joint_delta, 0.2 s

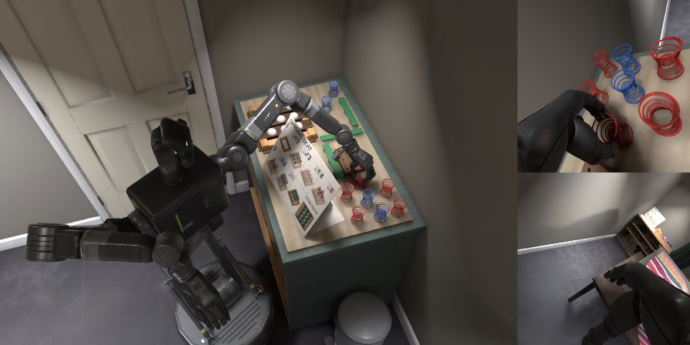R joints -10 145 39 114 -63 58 -124, 398 -174 463, 0 0 -100, 100 0 0, 96, tips 15 -12 123, 21 106 124, 4 106 125, -13 107 122, -28 104 102. L joints 44 107 -88 85 142 -17 -42, 258 692 84, 0 0 -100, -96 -26 0, 43, tips 15 -18 124, 23 -77 126, 6 -76 126, -10 -40 65, -21 -40 59. Torso joints 369. Base. Camera 871 -322 1607, -49 37 -79, 68 73 -8

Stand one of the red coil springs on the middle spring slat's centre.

L496501504503498501504482t501488498i500506499m500506498r500501498l501500497 B500500500
